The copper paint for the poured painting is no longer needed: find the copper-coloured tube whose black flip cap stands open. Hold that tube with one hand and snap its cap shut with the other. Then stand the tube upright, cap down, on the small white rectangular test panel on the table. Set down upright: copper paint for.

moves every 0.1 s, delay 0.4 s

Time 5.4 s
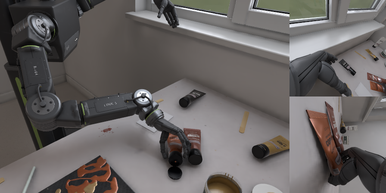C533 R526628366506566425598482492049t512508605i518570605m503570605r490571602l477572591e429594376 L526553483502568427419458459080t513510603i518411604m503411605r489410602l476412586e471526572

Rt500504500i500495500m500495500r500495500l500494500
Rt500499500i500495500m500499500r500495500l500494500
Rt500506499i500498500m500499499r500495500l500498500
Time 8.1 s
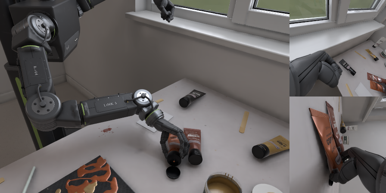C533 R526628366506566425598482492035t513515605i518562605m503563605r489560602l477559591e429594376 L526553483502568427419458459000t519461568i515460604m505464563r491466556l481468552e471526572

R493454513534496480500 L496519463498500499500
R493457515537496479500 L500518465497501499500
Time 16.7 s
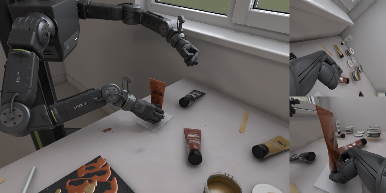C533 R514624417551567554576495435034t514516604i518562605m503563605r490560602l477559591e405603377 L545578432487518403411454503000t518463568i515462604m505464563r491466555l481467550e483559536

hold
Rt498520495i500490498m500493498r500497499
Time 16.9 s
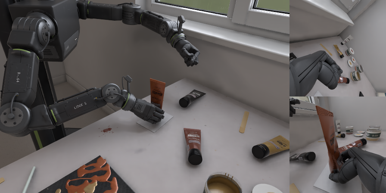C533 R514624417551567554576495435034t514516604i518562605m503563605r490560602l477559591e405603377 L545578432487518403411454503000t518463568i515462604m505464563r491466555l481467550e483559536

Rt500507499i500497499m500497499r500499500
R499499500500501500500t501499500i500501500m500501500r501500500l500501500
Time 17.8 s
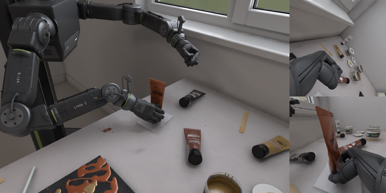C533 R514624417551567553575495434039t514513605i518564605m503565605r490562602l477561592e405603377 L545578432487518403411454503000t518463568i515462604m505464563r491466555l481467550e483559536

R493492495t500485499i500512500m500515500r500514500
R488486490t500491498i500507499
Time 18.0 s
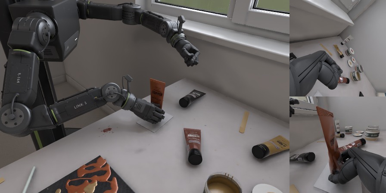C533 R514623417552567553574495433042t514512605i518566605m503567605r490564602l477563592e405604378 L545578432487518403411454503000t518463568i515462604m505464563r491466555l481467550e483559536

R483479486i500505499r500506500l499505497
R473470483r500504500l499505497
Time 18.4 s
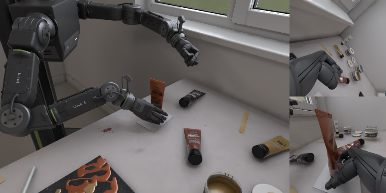C533 R513623416553567552573495432078t513494605i518584606m503585606r490584602l478580590e405604377 L545578432487518403411454503000t518463568i515462604m505464563r491466555l481467550e483559536

R450456489l499505497
R453461493
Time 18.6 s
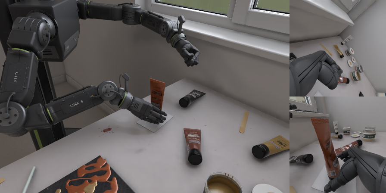C533 R511620414553567552573495432081t513490603i518586605m503590606r490588602l478582589e402601375 L545578432487518403411454503000t518463568i515462604m505464563r491466555l481467550e483559536

R460467495
R473478497499500500500
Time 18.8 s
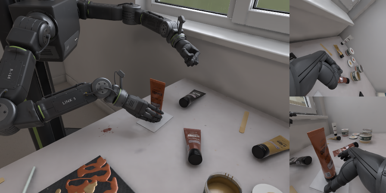C533 R506615410553567552573495432081t513490603i518589604m503590606r490590602l477583588e398595371 L545578432487518403411454504000t518463568i515462604m505464563r491466555l481467550e483559536

hold
R493495500
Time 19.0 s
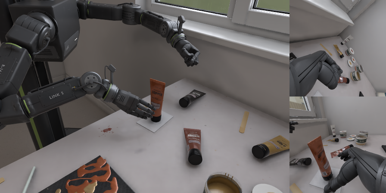C533 R499608408553567552573495432081t513490603i518589604m503590606r490591602l477584588e390589369 L545578432487518403411454504000t518463568i515462604m505464563r491466555l481467550e483559536

hold
hold
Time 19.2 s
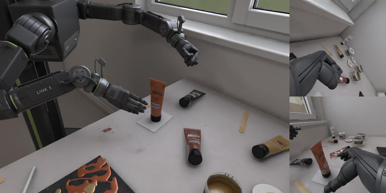C533 R492603407553567552573495432081t513490603i518589604m503590606r490591602l477585587e383587370 L545578433487518403411454504000t518463568i515462604m505464563r491466555l481467550e483559536

hold
hold
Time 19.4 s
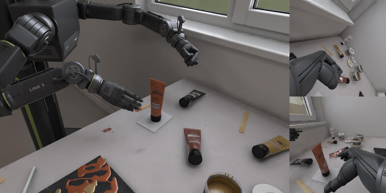C533 R489600407553567552573495432081t513490603i518589604m503590606r490591602l477585587e380587370 L545578432487518403411454503000t518463568i515462604m505464563r491466555l481467550e483559536

hold
hold
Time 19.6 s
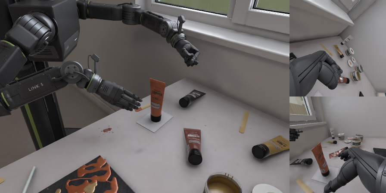C533 R489600406553568552573495432081t513490603i518589604m503590606r490591602l477585587e380587371 L545578432487518403411454503000t518463568i515462604m505464563r491466555l481467550e483559536

hold
hold
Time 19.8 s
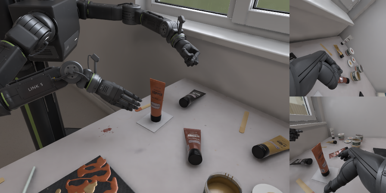C533 R488600406553568552573495432081t513490603i518589604m503590606r490591602l477586587e379587371 L545578432487518403411454503000t518463568i515462604m505464563r491466555l481467550e483559536

hold
hold
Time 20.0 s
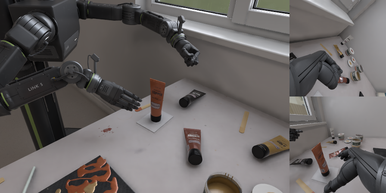C533 R488600406553568552573495432081t513490603i518589604m503590606r490591602l477586587e379587371 L545578432487518403411454503000t518463568i515462604m505464563r491466555l481467550e483559536

hold
hold
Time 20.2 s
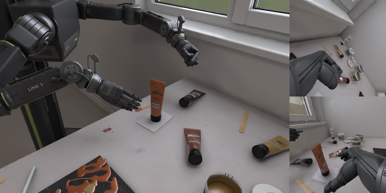C533 R488600406553568552573495432081t513490603i518589604m503590606r490591602l477586587e379587371 L545578432487518403411454503000t518463568i515462604m505464563r491466555l481467550e483559536

hold
hold
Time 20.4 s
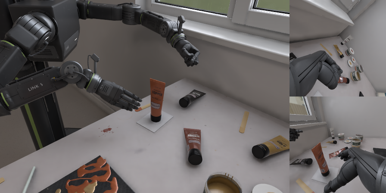C533 R488600406553568552573495432081t513490603i518589604m503590606r490591602l477586587e379587371 L545578432487518403411454503000t518463568i515462604m505464563r491466555l481467550e483559536

done
